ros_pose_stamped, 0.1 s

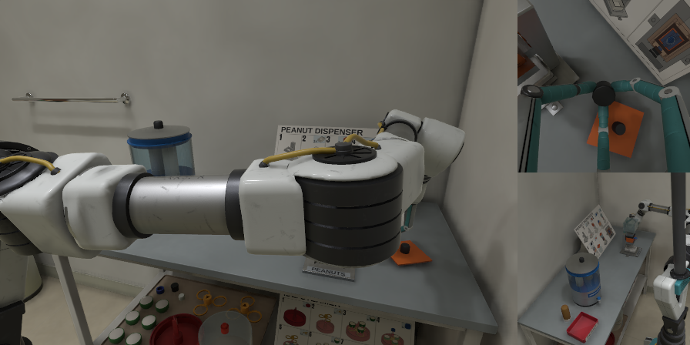R 676 -528 76, 38 35 -86, 58 -81 -7, 22, tips 0 -18 198, 15 9 199, -15 8 199. Base. Camera -64 -648 480, 79 51 -35, 54 -84 -3
pose: {position: {x: 0.6759, y: -0.5281, z: 0.0764}, orientation: {x: -0.920, y: -0.285, z: -0.242, w: 0.113}}
gripper: {position: 0.0221}
thumb: {thumb_x: 0.0000, thumb_y: -0.0177, thumb_z: 0.1981}
index: {index_x: 0.0150, index_y: 0.0087, index_z: 0.1987}
middle: {middle_x: -0.0152, middle_y: 0.0082, middle_z: 0.1986}
base: {forward: 0.0000, left: 0.0000, turn_left: 0.000}

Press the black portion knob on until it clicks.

pose: {position: {x: 0.6381, y: -0.5416, z: 0.0856}, orientation: {x: -0.896, y: -0.272, z: -0.335, w: 0.105}}
gripper: {position: 0.0075}
thumb: {thumb_x: 0.0000, thumb_y: -0.0049, thumb_z: 0.1945}
index: {index_x: -0.0053, index_y: -0.0020, index_z: 0.1907}
middle: {middle_x: 0.0041, middle_y: -0.0021, middle_z: 0.1913}
